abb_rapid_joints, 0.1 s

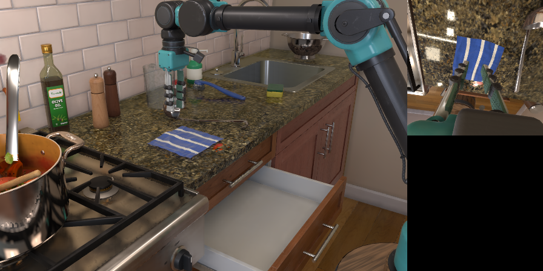R joints -23 34 93 1 90 0, 892 249 1032, -1 1 -100, 39 -92 -1, 32. Camera -126 761 1414, 79 -47 -39, -51 -86 0
MoveAbsJ [-22.7,33.8,93.0,0.7,90.5,-0.2], vmax, fine, tool0;
g_MoveTo 32.4;

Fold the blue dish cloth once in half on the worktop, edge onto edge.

MoveAbsJ [-22.4,33.9,93.3,-0.2,90.0,-0.5], vmax, fine, tool0;
